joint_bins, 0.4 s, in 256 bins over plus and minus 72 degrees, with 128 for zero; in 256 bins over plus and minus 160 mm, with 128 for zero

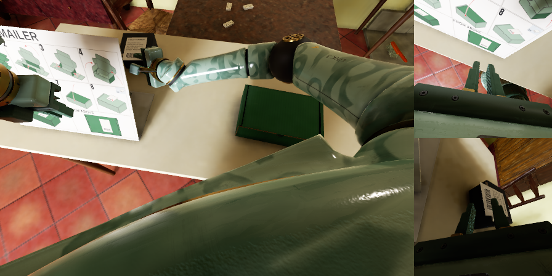R joints 69 16 -94 74 -5 -38 34, 656 16 87, 83 44 -35, 47 -18 86, 31. L joints 66 49 -54 125 114 -127 90, 441 203 204, 21 -8 -97, -35 -94 0, 15. Torso joints 317. Base. Camera 128 -21 547, 36 -14 -92, -38 -93 0

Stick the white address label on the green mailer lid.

128 126 128 125 128 130 128 65 128 128 128 128 128 128 128 34 128 128 128 128
